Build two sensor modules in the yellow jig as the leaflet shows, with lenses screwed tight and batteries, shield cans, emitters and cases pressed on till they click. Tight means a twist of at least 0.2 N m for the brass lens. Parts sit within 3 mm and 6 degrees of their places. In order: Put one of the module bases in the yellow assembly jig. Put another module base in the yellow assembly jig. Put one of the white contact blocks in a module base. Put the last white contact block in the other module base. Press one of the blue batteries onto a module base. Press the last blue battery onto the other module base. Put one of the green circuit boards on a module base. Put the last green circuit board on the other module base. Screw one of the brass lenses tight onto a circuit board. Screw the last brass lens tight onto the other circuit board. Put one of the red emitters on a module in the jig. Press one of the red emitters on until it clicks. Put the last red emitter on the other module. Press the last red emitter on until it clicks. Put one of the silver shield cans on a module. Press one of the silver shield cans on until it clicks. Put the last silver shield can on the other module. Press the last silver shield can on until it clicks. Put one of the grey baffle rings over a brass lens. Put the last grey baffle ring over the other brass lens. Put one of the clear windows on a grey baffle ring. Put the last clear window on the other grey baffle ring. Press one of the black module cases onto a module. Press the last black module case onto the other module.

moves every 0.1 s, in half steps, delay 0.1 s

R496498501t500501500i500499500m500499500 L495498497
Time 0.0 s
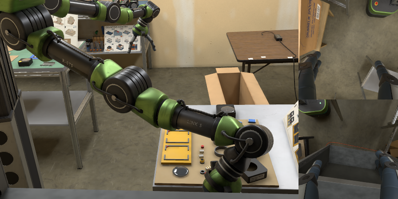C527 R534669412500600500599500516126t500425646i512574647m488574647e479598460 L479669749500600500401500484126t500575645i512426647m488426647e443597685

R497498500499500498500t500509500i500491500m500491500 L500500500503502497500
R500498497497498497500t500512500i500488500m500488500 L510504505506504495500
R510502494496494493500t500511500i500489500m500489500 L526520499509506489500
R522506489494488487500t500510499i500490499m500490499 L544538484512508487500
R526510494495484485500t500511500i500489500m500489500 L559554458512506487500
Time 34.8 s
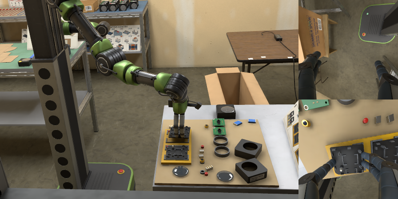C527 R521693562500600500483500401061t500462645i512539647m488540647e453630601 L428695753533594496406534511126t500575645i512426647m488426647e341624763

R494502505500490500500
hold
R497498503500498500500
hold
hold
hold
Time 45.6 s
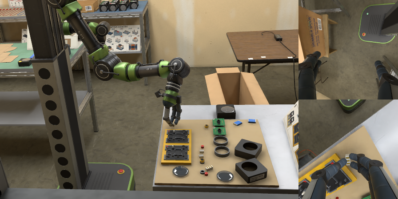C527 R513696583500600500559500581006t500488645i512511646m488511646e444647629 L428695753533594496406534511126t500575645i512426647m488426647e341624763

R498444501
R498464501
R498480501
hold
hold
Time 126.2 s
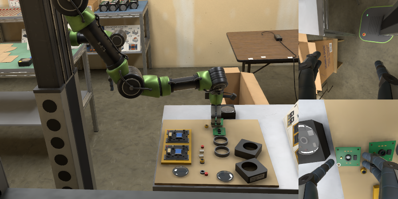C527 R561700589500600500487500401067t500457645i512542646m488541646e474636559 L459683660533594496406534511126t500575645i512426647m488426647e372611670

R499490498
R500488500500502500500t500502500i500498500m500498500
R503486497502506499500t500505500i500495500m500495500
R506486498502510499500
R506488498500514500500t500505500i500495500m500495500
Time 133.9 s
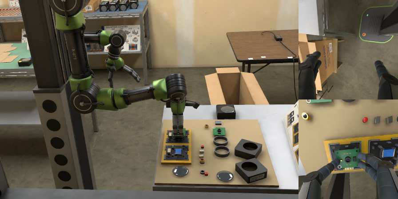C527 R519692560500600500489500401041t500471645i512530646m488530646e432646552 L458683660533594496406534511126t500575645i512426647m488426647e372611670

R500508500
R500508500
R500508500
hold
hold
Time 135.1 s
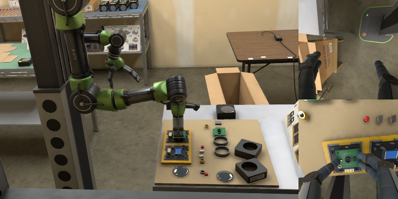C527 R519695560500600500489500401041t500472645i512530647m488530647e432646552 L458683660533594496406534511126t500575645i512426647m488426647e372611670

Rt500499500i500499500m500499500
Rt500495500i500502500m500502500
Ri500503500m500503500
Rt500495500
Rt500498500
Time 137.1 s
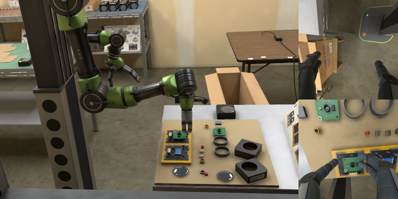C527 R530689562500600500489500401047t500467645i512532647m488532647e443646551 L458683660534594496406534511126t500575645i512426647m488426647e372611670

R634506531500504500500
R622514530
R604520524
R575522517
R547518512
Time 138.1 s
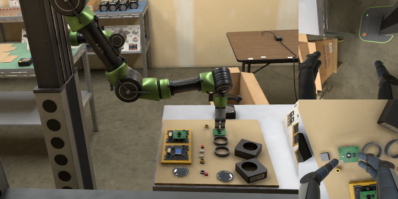C527 R562693569500600500487500401047t500467645i512532647m488532647e473637552 L459683660533594496406534511126t500575645i512426647m488426647e372611670

hold
hold
R497500500
hold
hold
R494500500
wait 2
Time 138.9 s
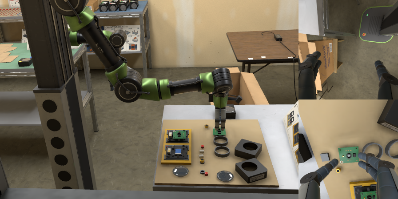C527 R562693569500600500486500401047t500467645i512532647m488532647e473637552 L459683660533594496406534511126t500575645i512426647m488426647e372611670

R497498500
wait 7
R500498500
hold
hold
hold
R499508498
R499516498499500498500
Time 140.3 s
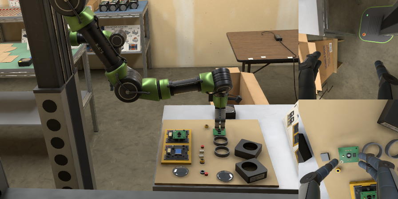C527 R562693569500600500486500401047t500467645i512532647m488532647e473637552 L459683660533594496406534511126t500575645i512426647m488426647e372611670

R497524497
R497526497
R499526498
R499520498
R498514501
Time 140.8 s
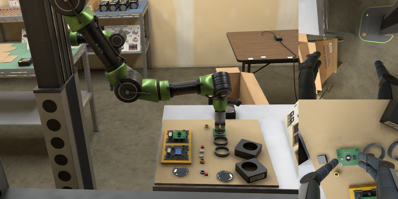C527 R562697569500600500486500401047t500467645i512532647m488532647e473637552 L459683660533594496406534511126t500575645i512426647m488426647e372611670

R497510500
hold
hold
hold
Rt500505500i500495500m500495500
hold
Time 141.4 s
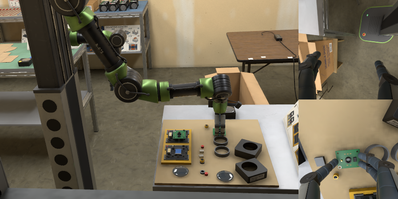C527 R562700569500600500486500401047t500467645i512531647m488532647e473637552 L459683660533594496406534511126t500575645i512426647m488426647e372611670

Ri500495500m500495500
R498502501t500505500i500500499m500500499
Rt500500501i500499499m500499499
Rt500503499i500496499m500496499
Rt500504499
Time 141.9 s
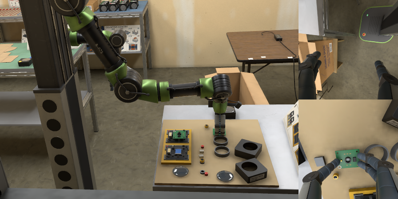C527 R562699569501600500486500401041t500472646i512530647m488530646e473637552 L458683660533594496406534511126t500575645i512426647m488426647e372611670

hold
Ri500495499
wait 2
R497496500
R493488495
R480472486
R465458472
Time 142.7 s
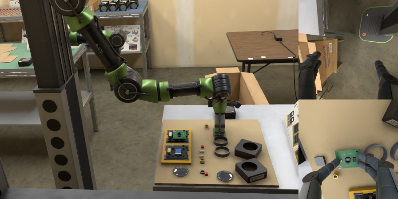C527 R561699569500600500486500401041t500471645i512529646m488529646e473637552 L459683660533594496406534511126t500575645i512426647m488426647e372611670

R441454453
R421458436498498501500
R404470421
R393482415498496501500
R389492410
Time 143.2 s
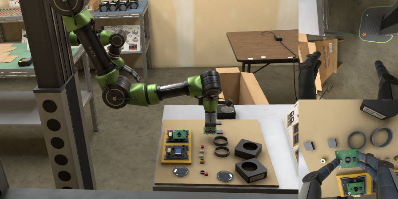C527 R546691556501600500487500401041t500471646i512529646m488529646e458643549 L459683660533594496406534511126t500575645i512426647m488426647e372611670

R389496410
R388498409500498503500
R389500410500496503500
R399502418
R412504428
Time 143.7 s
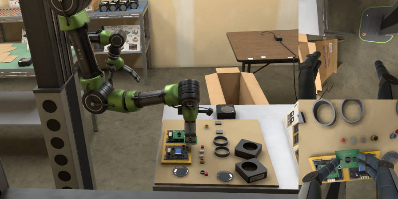C527 R525691539500600500489500401041t500471646i512529646m488529646e442646549 L458683660533594496406534511126t500575645i512426647m488426647e372611670

R436504447498498501500
R457504465
R477502483
R489502491
hold
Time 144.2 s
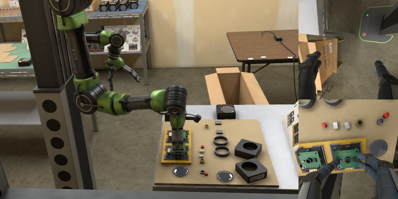C527 R516691531500600500490500401041t500471646i512529646m488529646e437646550 L458683660533594496406534511126t500575645i512426647m488426647e372611670

hold
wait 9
R501502502
R501506502
R501508502
R498508501
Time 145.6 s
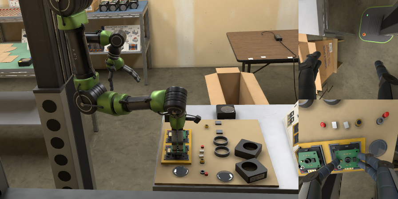C527 R516692531500600499490499401041t500471646i512529646m488529646e437646550 L458683660533594496406534511126t500575645i512426647m488426647e372611670

R498508501
R498510501
R500510500
R500508500
hold
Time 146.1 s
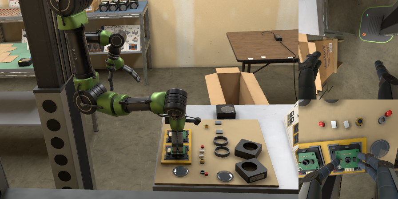C527 R516694531500600499490499401041t500471646i512529646m488529646e437646550 L458683660533594496406534511126t500575645i512426647m488426647e372611670

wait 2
R498502501t500506498i500494499m500495499
R498504501t500508498i500492499m500493499
R498506501t500509498m500492499
hold
Rt500506499i500495499m500495499
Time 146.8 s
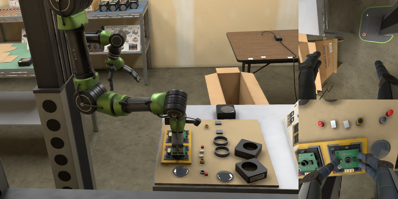C527 R516695531500600499490499401041t500471645i512529647m488529647e437646550 L458683660533594496406534511126t500575645i512426647m488426647e372611670

Rt500500499i500500499m500500499
R500500500t500496500i500503500m500503500
Rt500495500
Ri500503500m500503500
hold
hold
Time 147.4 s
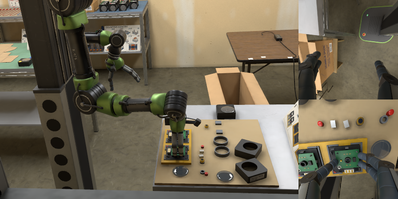C527 R516695531500600499490499401049t500466645i512532647m488532646e437646550 L458683660533594496406534511126t500575645i512426647m488426647e372611670

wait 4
R500496500
R500492500
R500486500500502500500
R506480498500506497500
R515474493500512497500t500504500i500496500m500496500
R528474484500522497500t500512500i500489500m500489500
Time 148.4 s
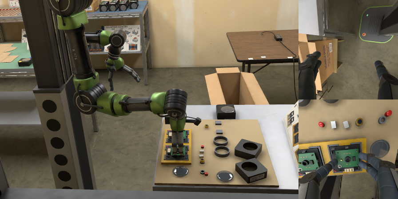C527 R516694531500600499489499401049t500466645i512532647m488532646e437646550 L458683660533594496406534511126t500575645i512426647m488426647e372611670

R541478478501530502500t500503500i500497500m500498500
R553484473501538502500t500502500i500498500m500498500
R561492469501542502500t500502500i500498500m500498500
R566500467500546500500t500505499i500496499m500496499
R565510465500546500500t500503500i500497500m500497500
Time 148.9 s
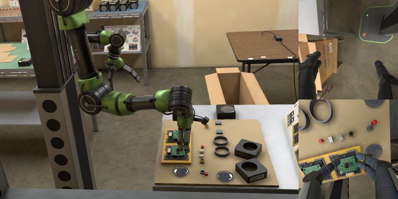C527 R526690526500600500467500406035t500474645i512526647m488526647e444646546 L458683660533594496406534511126t500575645i512426647m488426647e372611670

R559518471500542497500i500499500m500499500
R550524473500536497500t500503500i500497500m500497500
R537524482500528497500t500501500i500499500m500500501
R524518488499518498500t500504499i500497499m500497499
R512512495t500501500i500498500m500498500
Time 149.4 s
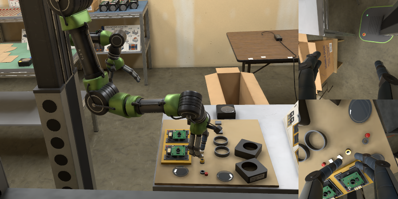C527 R536694521500600501444501417029t500477645i512523646m488523647e449644544 L458683660533594496406534511126t500575645i512426647m488426647e372611670

R506506498t500502500
R503502500500502500500t500504499i500497499m500496499
R500500500t500501500i500500501m500499500
Rt500498501
Rt500497501i500501501m500501501
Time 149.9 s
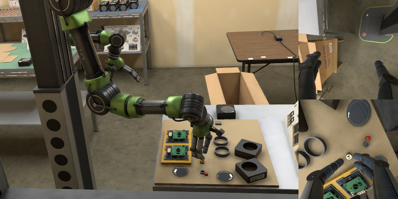C527 R538695520500600500441500419025t500479645i512521647m488520646e450644543 L458683660533594496406534511126t500575645i512426647m488426647e372611670

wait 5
R498506501
R498514501
R498522501
R498524501
R498524501
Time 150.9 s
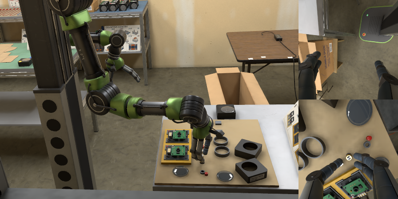C527 R537698520500600500441500419026t500478645i512521647m488521647e450644543 L458683660533594496406534511126t500575645i512426647m488426647e372611670

R498520501t500504500i500495500m500496500
R498516501t500505500m500495500
R500510500t500505500i500494500m500495500
R500506500t500505500i500494500m500495500
Rt500505500i500494500m500495500
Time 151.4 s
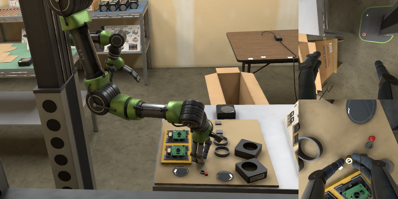C527 R537701520500600500441500419016t500483645i512516647m488516647e449644544 L458683660533594496406534511126t500575645i512426647m488426647e372611670

Rt500505500i500494500m500495500
Rt500505500i500494500m500494500
Rt500500499i500499500m500494500
Rt500502499i500497499m500498499
Rt500506498i500495498m500497498
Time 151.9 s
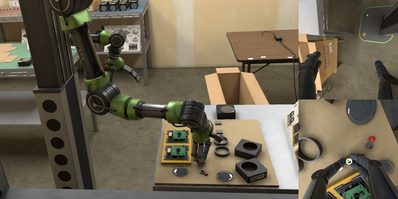C527 R537701520500600500441500419008t500486645i512511647m488511647e450644544 L458683660533594496406534511126t500575645i512426647m488426647e372611670

Rt500508497i500494497
Rm500496498
Rt500506498m500495498
Rt500504499i500496499m500496499
Rt500501500i500498500m500499500
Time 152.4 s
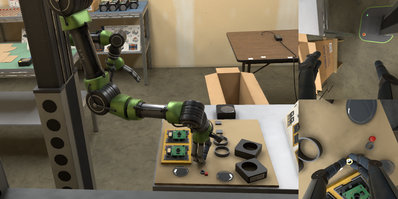C527 R537701520500600500441500419006t500488645i512510647m488511647e450644544 L458683660533594496406534511126t500575645i512426647m488426647e372611670

R498500501t500499500i500501500m500501500
Rt500498500i500502500m500502500
Rt500497500i500504500m500504500
Ri500503500
hold
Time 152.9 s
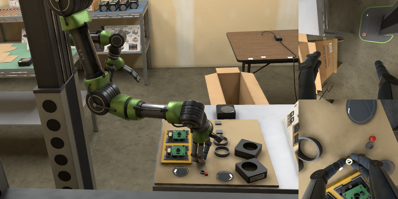C527 R537701520500600500441500419013t500484646i512514647m488515647e449644544 L458683660533594496406534511126t500575645i512426647m488426647e372611670

Ri500502500
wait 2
R500500500
hold
Rt500504500i500494500m500495500
Rt500505500m500494500
Rt500505500i500493500m500494500
Rt500501500i500493499m500498499
Rt500503498i500497498m500496498
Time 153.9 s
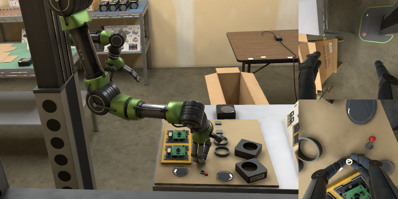C527 R537701520500600500441500419008t500487646i512512648m488512648e450644544 L458683660533594496406534511126t500575645i512426647m488426647e372611670

Rt500506497i500495497m500494497
Rt500509496i500494497m500493497
Rt500507497i500495498m500494498
hold
Rt500506498
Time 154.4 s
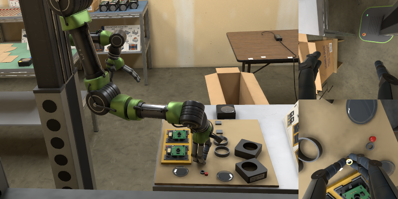C527 R538701520500600500441500419006t500488645i512510647m488511647e450644544 L458683660533594496406534511126t500575645i512426647m488426647e372611670

hold
hold
R498494501
R497486503
R491472505499496498500
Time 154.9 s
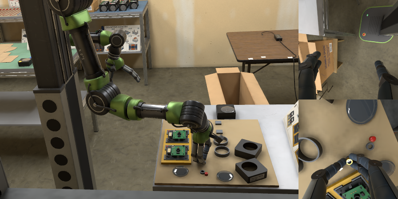C527 R538701520500600500441500419006t500488645i512510647m488511647e450644544 L458683660533594496406534511126t500575645i512426647m488426647e372611670

R482460510499490498500
R467454517500478500500
R454454526500470500500
R442464531500462500500
R438474535500456500500t500507498i500494498m500494498
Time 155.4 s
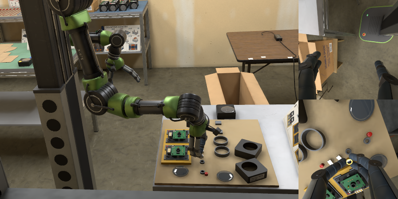C527 R533694523501600500451500413006t500488645i512510647m488511647e445645546 L458683660533594496406534511126t500575645i512426647m488426647e372611670

R433486536501454502500t500508497m500493497
R433492536501454502500t500509497i500493498m500492497
R439496533501458502500i500493497
R448498528500464500500
R463500521498474501500
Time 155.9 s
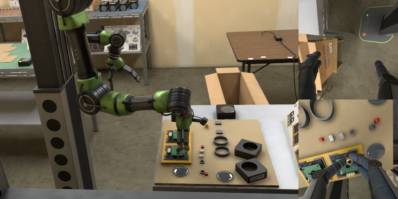C527 R520691530501600500479500402005t500488645i512510647m488511647e438646549 L458683660533594496406534511126t500575645i512426647m488426647e372611670

R475502514498482501500
hold
hold
R498500501501498502500
R498500501
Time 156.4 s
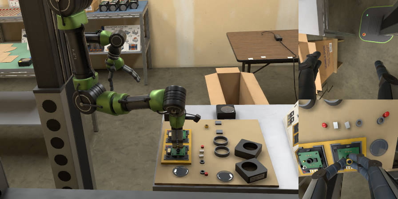C527 R516691532501600500489500401005t500488645i512510647m488511647e436646550 L458683660533594496406534511126t500575645i512426647m488426647e372611670

hold
hold
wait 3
R500502500
R500506500
R500510500
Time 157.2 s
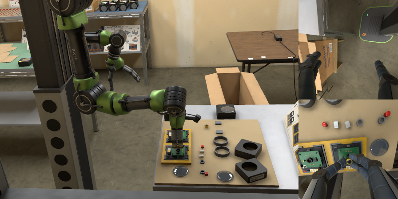C527 R516691532500600500489500401005t500488645i512510647m488511647e436646550 L458683660533594496406534511126t500575645i512426647m488426647e372611670

R500510500
R498510501
R498508501
R498508501
hold
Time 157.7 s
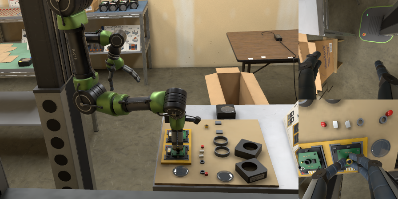C527 R516693532500600500489500401005t500488645i512510647m488511647e436646550 L458683660533594496406534511126t500575645i512426647m488426647e372611670

hold
hold
R500502500499544498500
R502502499500588500500
R502502499500624500500
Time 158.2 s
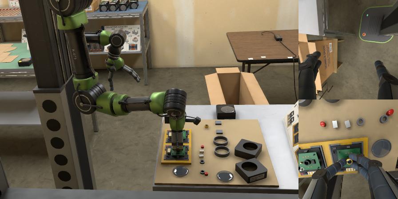C527 R516694532500600500485500401005t500489645i512510647m488511647e436646550 L458683660533594496406534511126t500575645i512426647m488426647e372611670

R499502498502638499500
R499502498500644497500
R499502498500646497500
R500502500500644497500
R500502500500632497500t500507497i500496499m500494498
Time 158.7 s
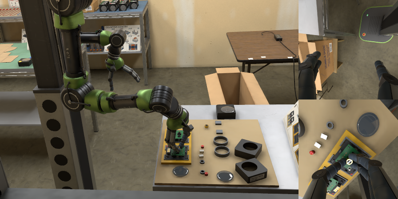C527 R516694532499600500414499449005t500488645i512509646m488511647e423646556 L458683660533594496406534511126t500575645i512426647m488426647e372611670

R501502502500564497500t500503499i500499500m500498499
R500502503500482497500t500499500i500501500m500501500
R500502503500414497500t500498500i500502500m500502500
R500500503499378498500t500497500i500503500m500504500
R501500502500362497500i500504500m500504500
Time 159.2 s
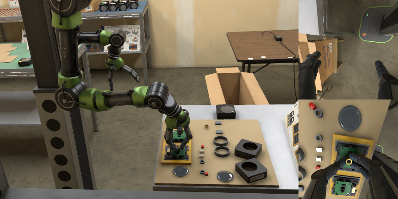C527 R516694532499600500404499471009t500485646i512511646m488512647e420646557 L458683660534594496406534511126t500575645i512426647m488426647e372611670

R501498502502356499500t500501500i500502501m500497500
R501498502502352499500t500504499i500499500m500496499
R501498502503356500500t500507497i500496499m500494498
R501498502503388500500t500509496i500493498m500494497
Rt500508497i500495498m500495498
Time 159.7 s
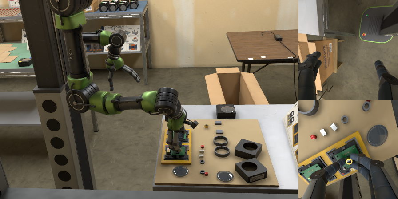C527 R516694532500600499469499405009t500486645i512512646m488511646e433646551 L458683660533594496406534511126t500575645i512426647m488426647e372611670

R500500500503504500500t500508497i500494498m500495498
R502500499501566502500t500503499i500496499m500497499
R500500500501612502500
R500498500500634500500
R500500500502642499500t500505499m500496499
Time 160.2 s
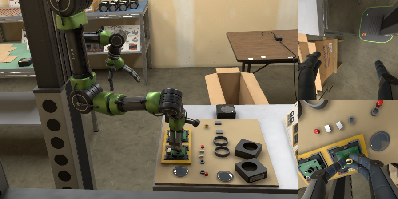C527 R516694532499600500451499413006t500488644i512511646m488511646e429646554 L458683660533594496406534511126t500575645i512426647m488426647e372611670

R500500500500644497500t500506498i500495498m500495498
R502500499500642497500
R502500499499638496500
R502498499499580496500t500502499i500498499m500498499
R501498502499498496500t500499500i500501500m500501500
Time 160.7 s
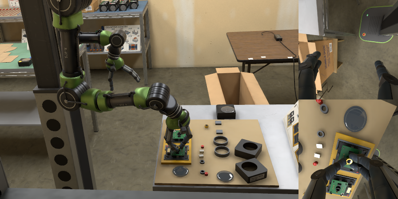C527 R516694532499600500401499490006t500488645i512511646m488510646e418645557 L458683660533594496406534511126t500575645i512426647m488426647e372611670

R501498502500424497500t500498500i500502500m500502500
R501498502499382498500t500498500i500502500m500503500
R501498502499364498500m500502500
R501496502500356497500t500498501i500501501m500501501
R501496502502354499500t500500501
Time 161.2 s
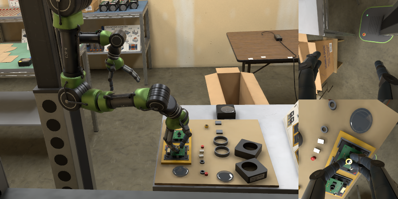C527 R516694532499600499419499441011t500485645i512513646m488513646e425646555 L458683660534594496406534511126t500575645i512426647m488426647e372611670

R501496502502354499500t500504499i500498500m500498500
R500496503503382500500t500504500i500496500m500497500
R498498501501424502500t500502499i500498499m500498499
R498498501501490502500t500504498i500496498m500496498
R500498500501556502500t500507497i500494498m500494498
